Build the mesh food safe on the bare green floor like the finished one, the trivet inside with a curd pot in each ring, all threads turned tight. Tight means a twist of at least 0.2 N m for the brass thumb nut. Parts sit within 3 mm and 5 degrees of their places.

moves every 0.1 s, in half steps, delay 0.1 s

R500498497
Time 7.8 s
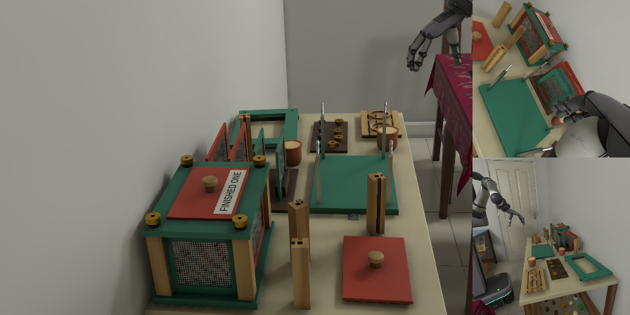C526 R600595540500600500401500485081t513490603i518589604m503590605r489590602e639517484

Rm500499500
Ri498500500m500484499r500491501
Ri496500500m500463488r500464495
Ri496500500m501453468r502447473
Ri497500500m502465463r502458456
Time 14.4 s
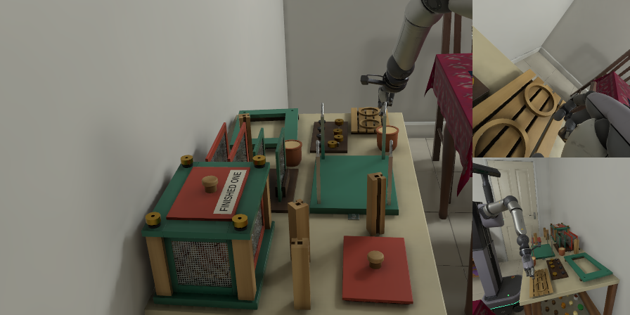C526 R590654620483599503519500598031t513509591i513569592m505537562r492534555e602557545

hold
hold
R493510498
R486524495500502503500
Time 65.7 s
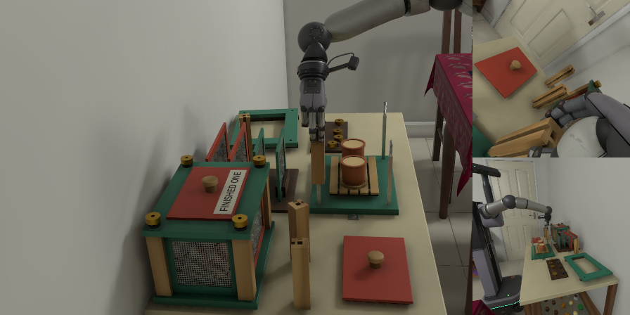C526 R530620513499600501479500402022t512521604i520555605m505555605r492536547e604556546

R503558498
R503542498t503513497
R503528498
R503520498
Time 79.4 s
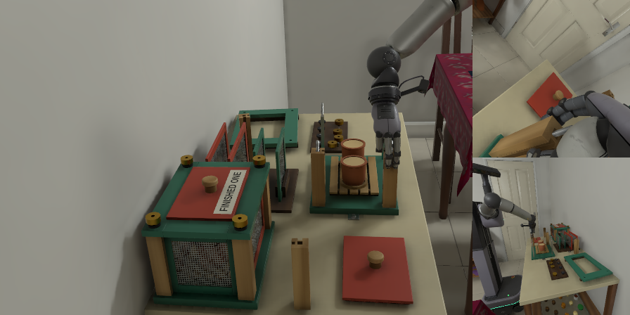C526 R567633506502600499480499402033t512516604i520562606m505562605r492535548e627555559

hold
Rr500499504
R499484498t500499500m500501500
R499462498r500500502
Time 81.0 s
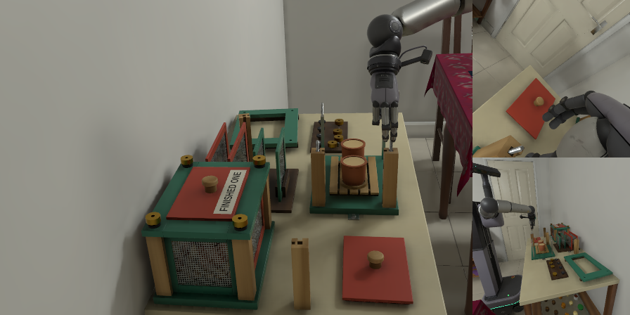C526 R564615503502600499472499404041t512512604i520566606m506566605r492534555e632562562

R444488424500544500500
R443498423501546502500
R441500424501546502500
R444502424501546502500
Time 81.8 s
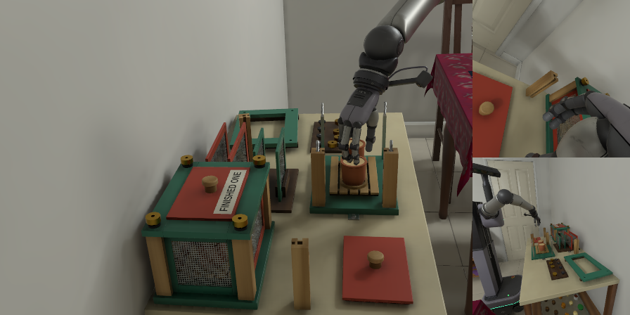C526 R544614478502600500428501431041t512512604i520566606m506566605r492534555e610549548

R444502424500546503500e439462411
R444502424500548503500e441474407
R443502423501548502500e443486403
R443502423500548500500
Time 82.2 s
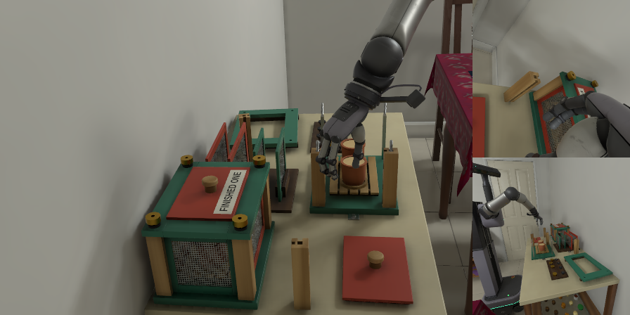C526 R534615465501600500411501454041t512512604i520566606m506566605r492534555e599542533

R446502423500546500500
R444502424500546503500
R444502424500546503500
R444504424500546503500
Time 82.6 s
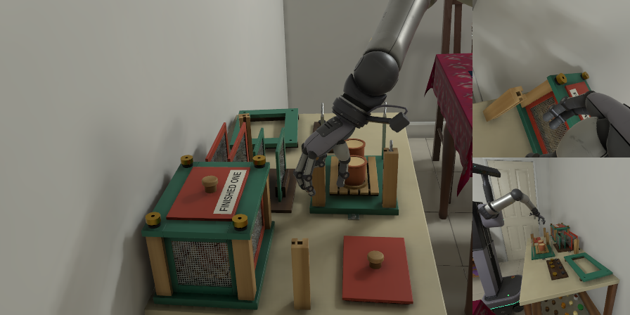C526 R524616452501600500402501480041t512512604i520566606m506566605r492534555e590542515

R444504424501546502500e470536389
R450518432501540502500e475548398
R462542444500534500500e478564416
R475556464498522501500e483560442
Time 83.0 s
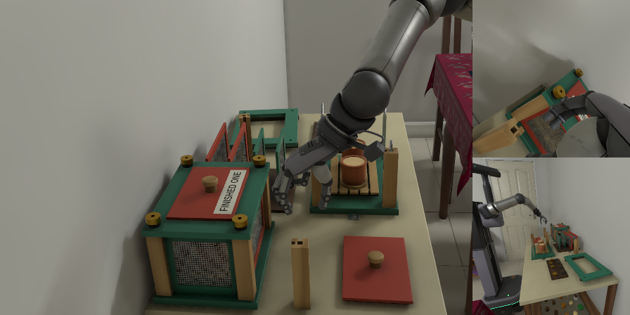C526 R514618440500600500400500506041t512512604i520566606m506566605r492534555e584547496

R488552481
R496536495
R502518499501500502500
hold
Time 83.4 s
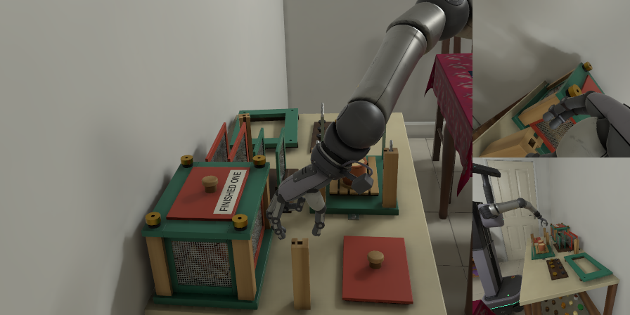C526 R512626437500600500401500513041t512512604i520566606m506566605r492534555e581556489

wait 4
R503498500
R504498502
hold
hold
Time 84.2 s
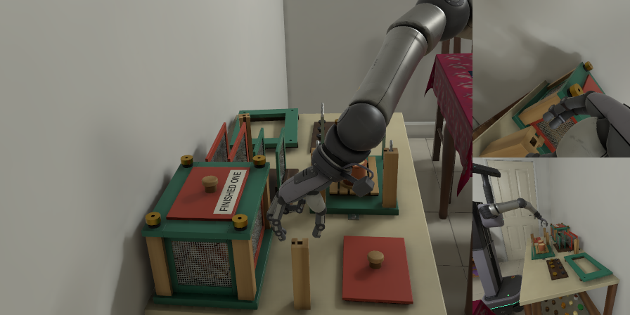C526 R512627437500600500401500513041t512512604i520566606m506566605r492534555e581556488

hold
R502500499
R501510502
R501524502
R501536502
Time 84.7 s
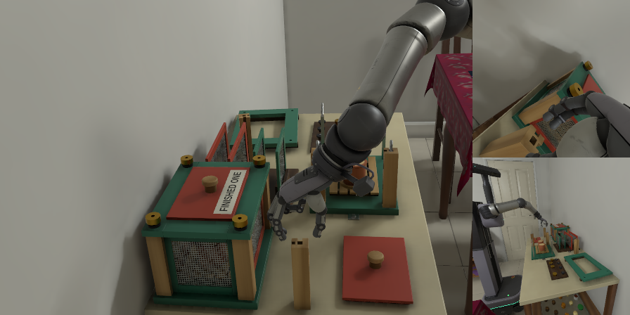C526 R512627437500600500401500513041t512512604i520566606m506566605r492534555e581556489

R500542500
R502538499500498500500
R502530499
R503520500
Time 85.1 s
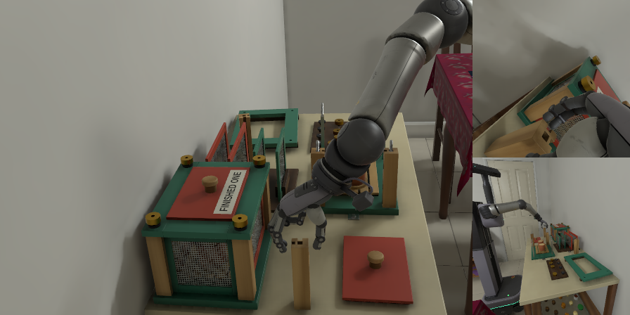C526 R512634437500600500401500512041t512512604i520566606m506566605r492534555e581560487

hold
hold
Rt501504500i500495500m500496500
Rt501505500m500495500
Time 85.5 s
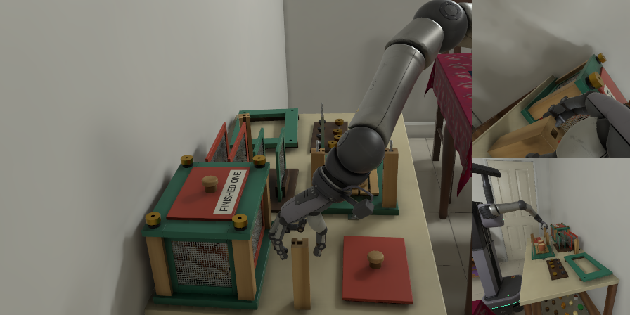C526 R512636437500600500401500512041t512512604i520566606m506566605r492534555e580561487

Rt500505500i500494500m500495500
Rt500504500i500493500m500495500
Rt500504500i500494500m500495500
Rt500504500i500493500m500495500
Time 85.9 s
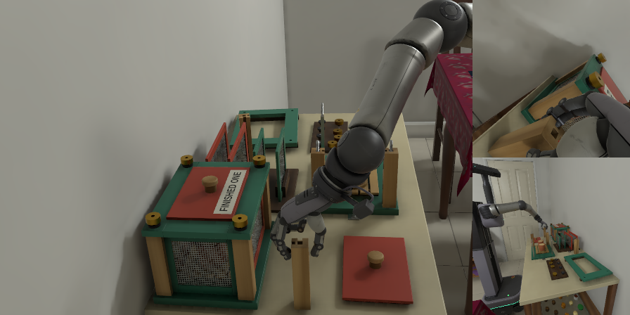C526 R512636437500600500401500512028t513518604i520558606m505559605r492534555e580561487

Rt500499500i500498500m500495500
Rm500497500
Rt501506499i499496499m500498499
Rt501513498i499493498m500497498r500500498
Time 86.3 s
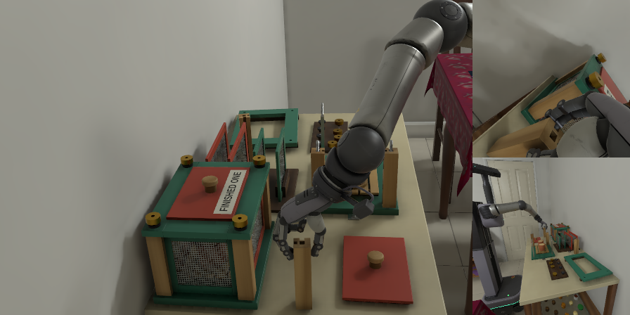C526 R512636437500600500401500512026t512517605i520556606m506555606r492534555e580561487

Rt501516497i499492498m500496498
Rt501514497r500500497
Rt501514497i499491498m499494498
Rr500500498
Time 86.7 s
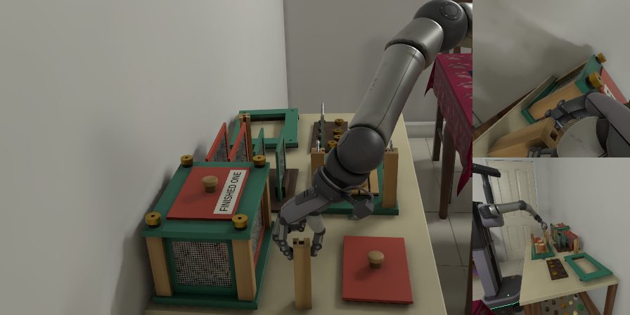C526 R512636437500600500401500512023t512519604i520555606m505556605r492534552e580561487

Rt502514497r500500498
hold
R502494499r500500498
R500472500
R502446503r500500498e505472519
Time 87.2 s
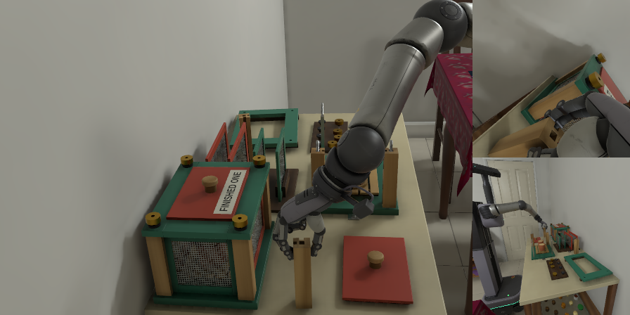C526 R512636437500600500401500512023t512519605i520555606m505555605r492534550e580561487

R508414514500496500500e508450537
R518396529500490500500e514434557
R530396555500480500500r500501499e523422586
R543410578500472500500e534426613
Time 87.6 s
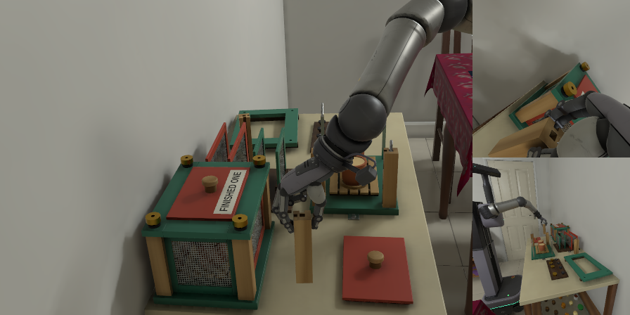C526 R513622440500600500400500509023t512519605i520554606m505555605r492534548e582553492

R554436600500466500500e543438631
R560456610500462500500e553456641
R564470615499460498500r499501499e562474642
R564474615499458498500e572488639
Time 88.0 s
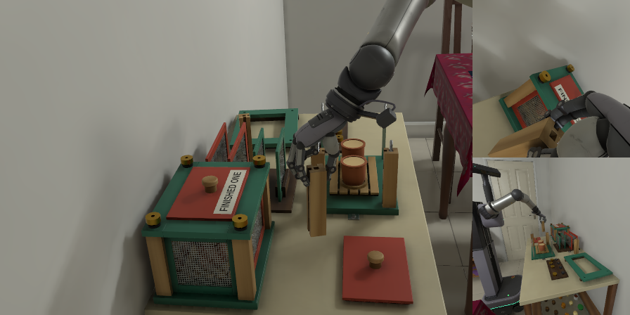C526 R522611457499600500401499488023t512519605i520554606m505555605r492535548e589542513

R564474615502458499500e582500632
R563476618502458499500e589512625
R562476616502458499500e596524618
R562476616500458500500e600536607
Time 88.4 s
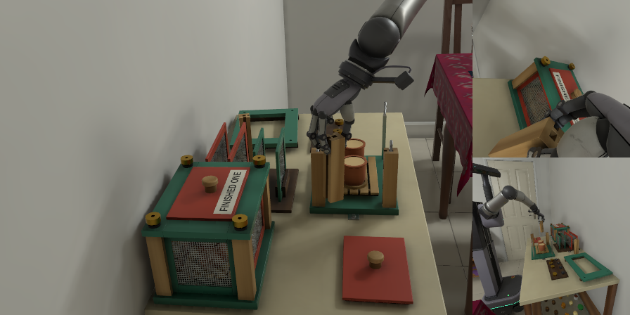C526 R533607478500600500407500464023t512519605i520554606m505555605r491536547e602541536

R564476615500460500500e603548597
R564476615502460499500e603556584
R562476616502458499500
R562476616502458499500
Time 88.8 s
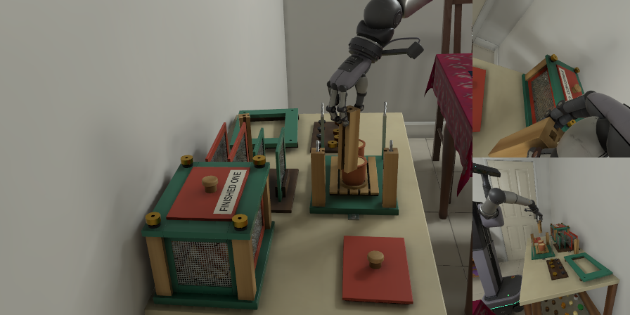C526 R545603498499600500418499443023t512519605i520554606m505555605r491536547e621548554

R561474615502458499500
R562474616500458497500
R562476616500458497500
R561476618500458497500
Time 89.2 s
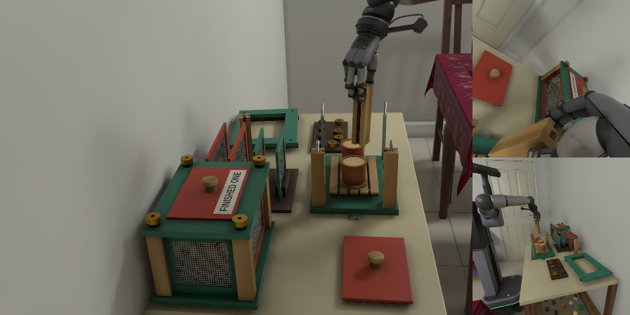C526 R555598518499600500435499424023t512519605i520554606m505555605r491536547e637557562

R561476618502458499500
R562474616502458499500
R562474616502458499500
R561474615500460497500
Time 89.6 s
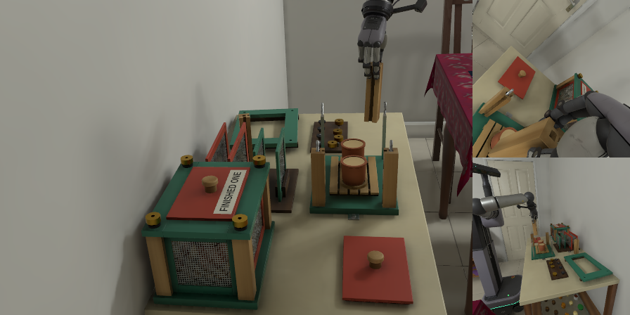C526 R568594541499600500459499409023t512519605i520554606m505555605r491536547e647564564

R557476610500462497500
R550480598500466497500
R535492569503476498500
R521504540503486498500
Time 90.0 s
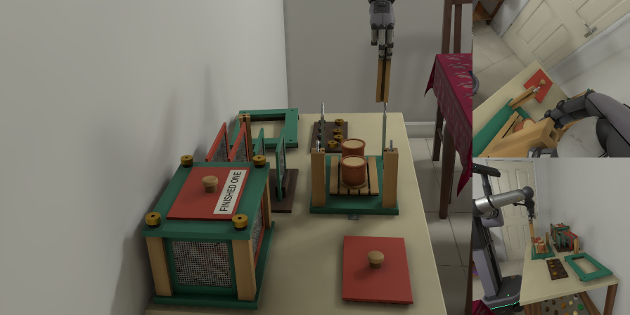C526 R577591558499600499478499402023t512519605i520554606m505555605r491536547e648564564

R509508515i498491497m500495499
hold
hold
hold
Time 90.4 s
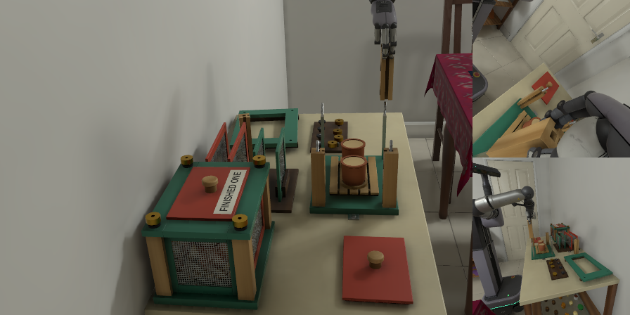C526 R578592560500600500481500402023t512519605i520554606m505555606r491536547e648564564

hold
hold
R499498498
R498498497
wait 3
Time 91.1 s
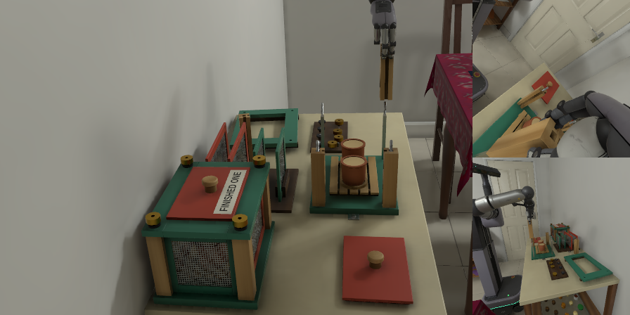C526 R578592560500600500481500402023t512519605i520554606m505555606r491536547e648564564

R499502496
R501506494500504503500
R501512494
R502516496
R500526497
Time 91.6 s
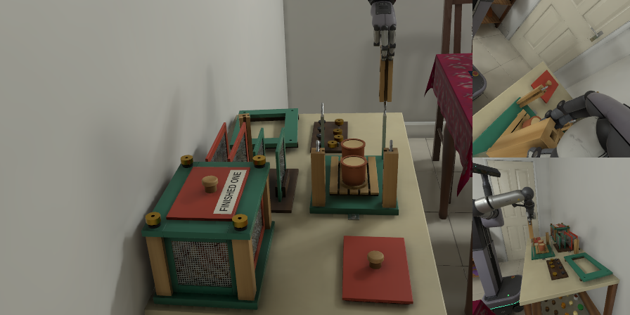C526 R577593560499600500479500402023t512519605i520554606m505555606r491536547e649565565

R500536497
R500542497
R500542497
R500528497
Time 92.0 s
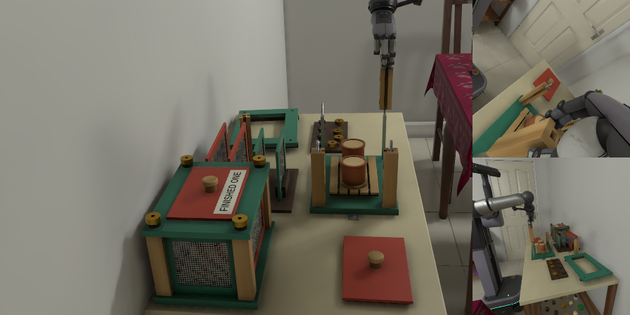C526 R578599560499600500479500402023t512519605i520554606m505555606r491536547e650566565

hold
hold
hold
hold
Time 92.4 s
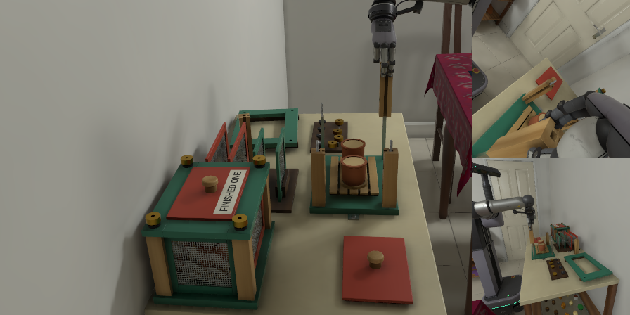C526 R578603560499600500479500402023t512519605i520554606m505555606r491536547e651567565

R499520498
R499542498
R499564498
R502572499
R502578499
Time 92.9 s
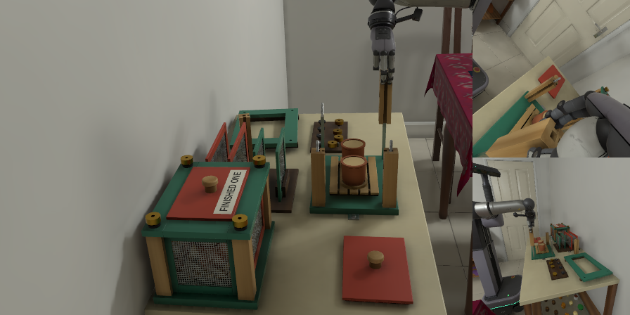C526 R577610560499600500479500402023t512519605i520554606m505555606r491536547e651569565

R502580499
R499576498
R499572498
R500556497
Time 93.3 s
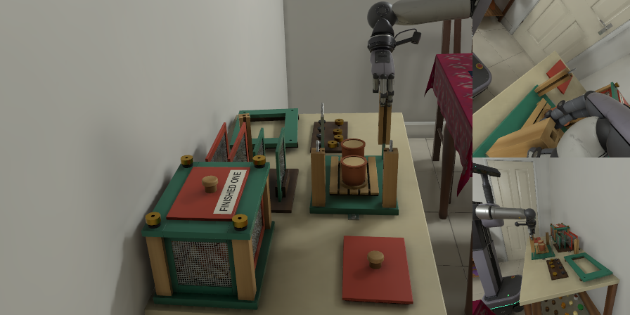C526 R577623560499600500479500402023t512519605i520554606m505555606r491536547e650570565

R500540497
R500526497
R500520497
R502512499
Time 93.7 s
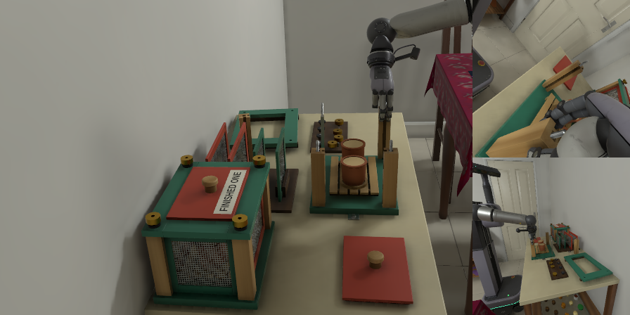C526 R577631560499600500479500402023t512519605i520554606m505555606r491536547e649570565

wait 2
Rt501511497i499494498m500496498
Rt500504499i500498499m500499499
Rt500499500i500501500m500501500
Rt500498500i500502500m500502500
R499500498t500497500i500503500m500503500
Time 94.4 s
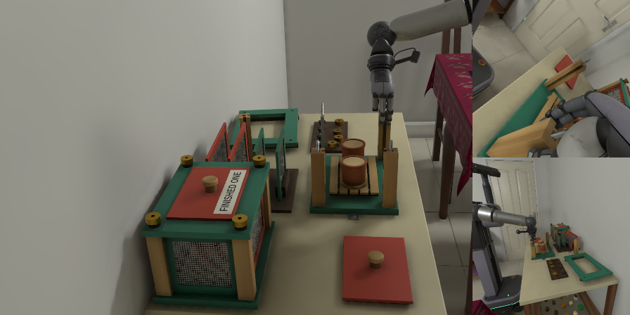C526 R578633560499600500479500402025t512518604i520556606m505556605r491536547e649570565

Rt500496500i500504500m500504500
Ri500507500m500506500r500499504
Rt501499500i500505500
Rt501501500r501499504
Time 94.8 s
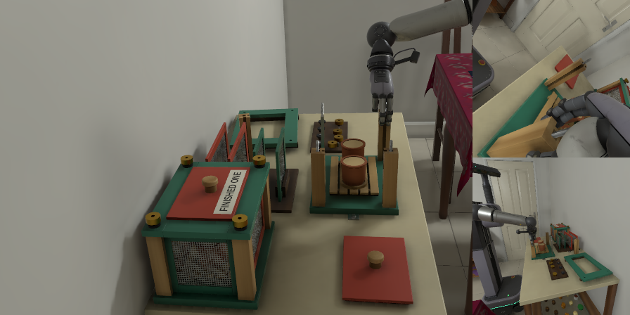C526 R577633560499600500479500402034t512514604i520560606m505561605r491536548e648570565

Rr501499504
R500494497r500499504
R500476497
R500450497r500500502
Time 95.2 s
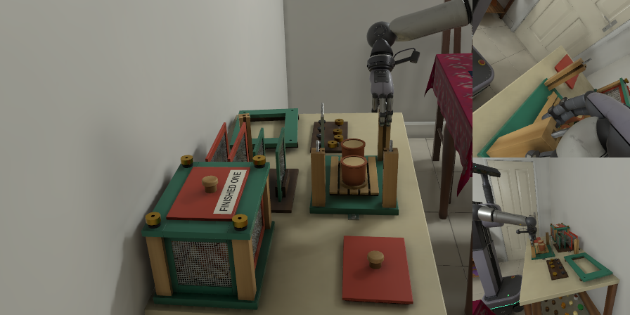C526 R577633560499600500479500402036t513515604i520563606m505564605r492534553e648570565

R500420497
R500400497
R500402497
R502418499
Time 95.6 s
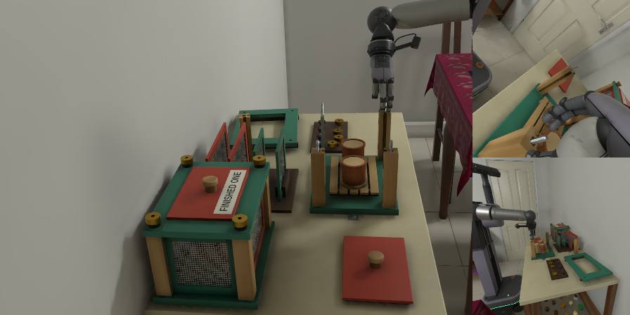C526 R577621560499600500479500402036t513515604i520563606m505564605r492534555e651569565

R502448499
hold
hold
hold
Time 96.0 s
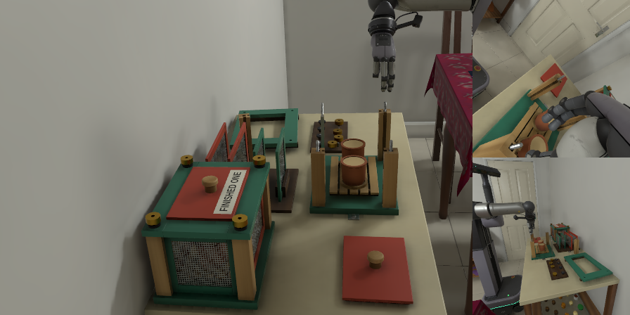C526 R578611560499600500479500402036t513515604i520563606m505564605r492534555e651568565

hold
B501497500
B505488500
B511476500
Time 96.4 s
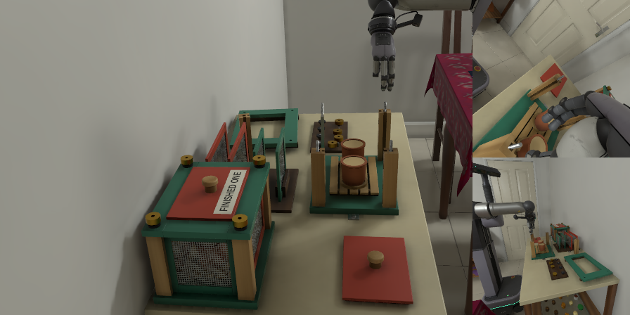C526 R578610560499600500479500402036t513515604i520563606m505564605r492534555e651568565

B517463499
R495504506 B521453499
B524446499
B526443499
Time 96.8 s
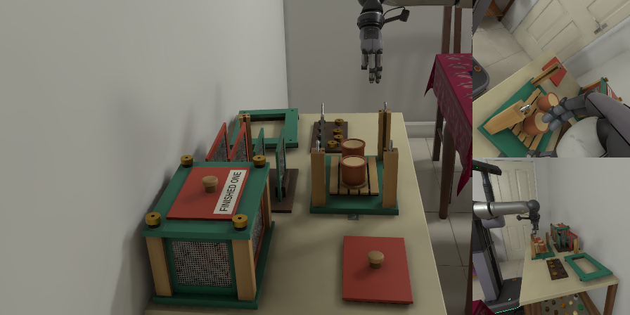C526 R573610578499600500479500402036t513515604i520563606m505564605r492534555e648568580

B526444499
B524447499
B521454499
B517463499
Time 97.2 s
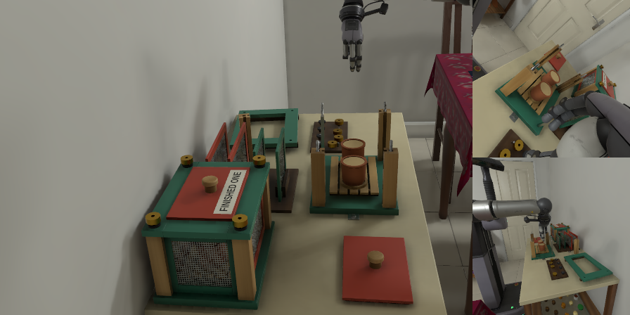C526 R567611607499600500478500402036t513515604i520563606m505564605r492534555e640568611

B512475499
B506487500
hold
hold
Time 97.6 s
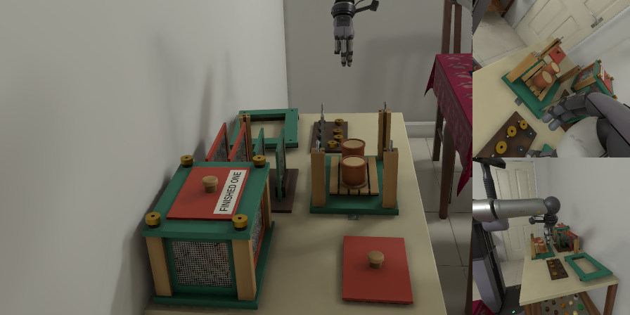C526 R565611614499600500478500402036t513515604i520563606m505564605r492534555e639568618

hold
hold
hold
hold
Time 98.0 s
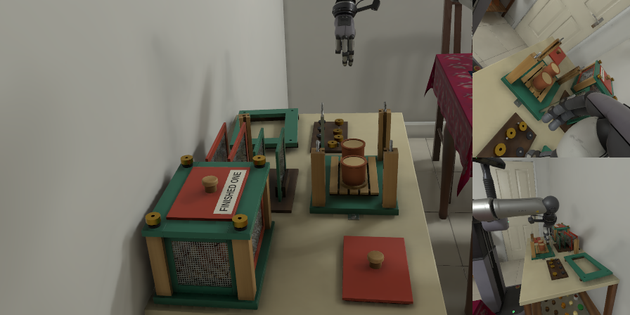C526 R565610613499600500478500402036t513515604i520563606m505564605r492534555e639568618

hold
R483500488500508500500
R464502483500520500500
R438504472500532500500
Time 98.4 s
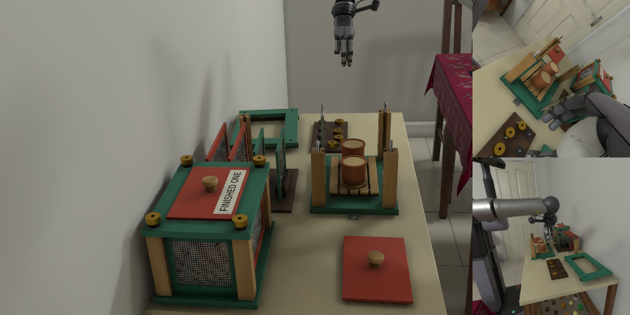C526 R564611613499600500476500403036t513515604i520563606m505564605r492534555e638568618

R422504464500540500500t500499500i500501500
R413506459500544500500
R410506459500546500500m500501500
R408506460498548501500
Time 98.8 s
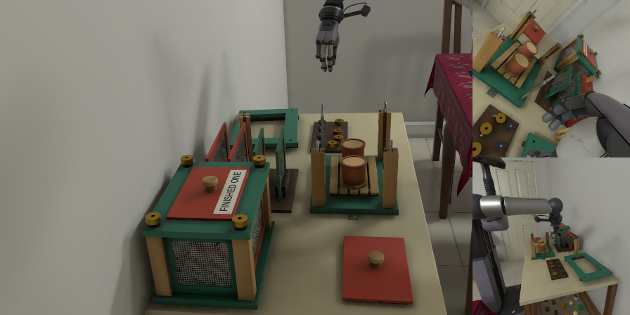C526 R548612607500600500451500413037t512515604i520564606m505564605r492534555e630564618

R408506460498548501500t500499500
R407506458498548501500
R407506458500548500500i500501500m500501500
R407506458501548502500
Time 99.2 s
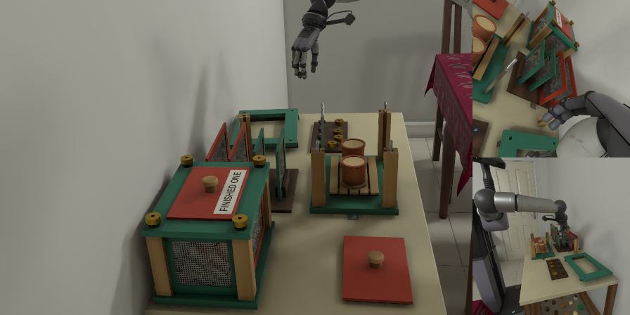C526 R534613601500600500431500428038t512514604i520564606m505565605r492534555e623560616

R409504457501548502500t500499500
R410506459501548502500
R409504457500548500500i500501500m500501500e427476461
R407506458500548500500e422476452
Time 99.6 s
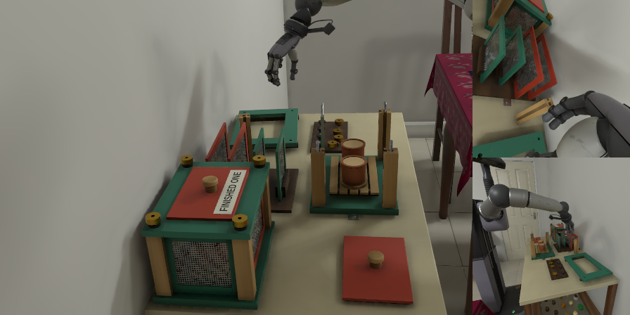C526 R518614594500600500413500451039t512513604i520565606m505565605r492534555e611555611

R407506458498546501500t500499500
R410506459501546502500
R413510459501546502500
R423528463501540502500
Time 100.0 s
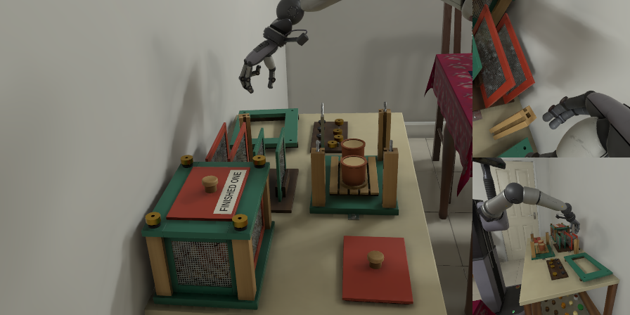C526 R500616587501600500402500480041t512513604i520566606m505566606r492534555e593550599

R440548471501532502500
R464556483500520500500
R484548492
R498528497
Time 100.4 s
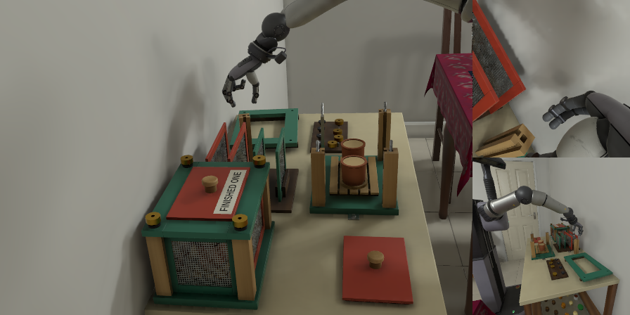C526 R492625583501600500400501495041t512512604i520566606m505566606r492534555e584553590

R503512498
hold
hold
hold
hold
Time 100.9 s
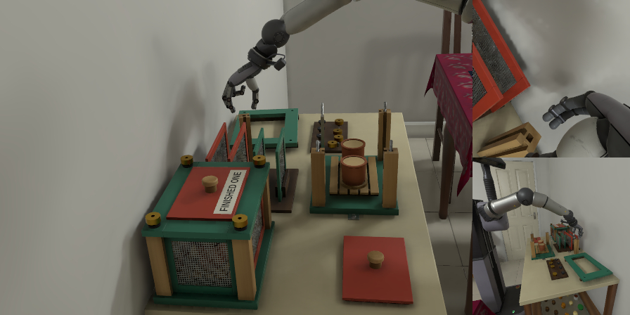C526 R492627583500600500400500495041t512512604i520566606m505566606r492534555e583553590

hold
hold
R504496499
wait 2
R500498497
R500498497
R500500497
R501512494
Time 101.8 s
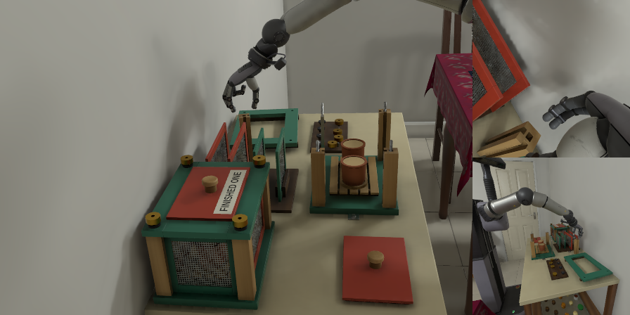C526 R492626583500600500400500495041t512512604i520566606m505566606r492534555e584553590

R500524490501500502500
R501538489
R501542492
R501540494
